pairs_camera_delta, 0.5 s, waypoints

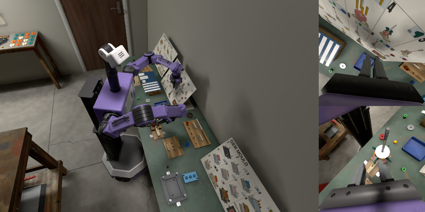R 9 99 1186, -57 33 75, 37 -71 60, 38. L 135 -160 1384, 3 57 82, 68 59 -44, 13. Base. Camera 1171, 4 -63 -78

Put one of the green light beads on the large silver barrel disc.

R: position x=+28 y=+107 z=-70 rotation rx=-0.9 ry=+14.7 rz=+18.7 | L: position x=+0 y=+0 z=-1 rotation rx=+0.1 ry=+0.0 rz=+0.0 | base forward=+0 left=+0 turn_left=+0.0
